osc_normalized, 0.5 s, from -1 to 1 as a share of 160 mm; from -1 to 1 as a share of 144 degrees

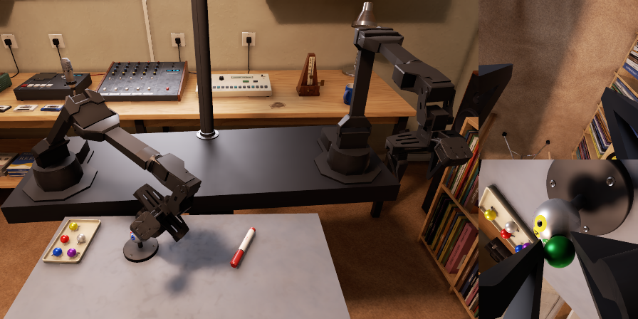R 354 -161 81, -18 -63 -75, 43 64 -64, 21. L 396 473 233, 1 6 -100, 0 100 6, 66. Camera 977 30 682, -84 7 -54, 8 100 -1

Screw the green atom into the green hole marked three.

[0.014, -0.001, -0.002, -0.075, -0.275, -0.324, 0.69, 0.000, 0.000, 0.000, 0.000, 0.000, 0.000, -1.00]
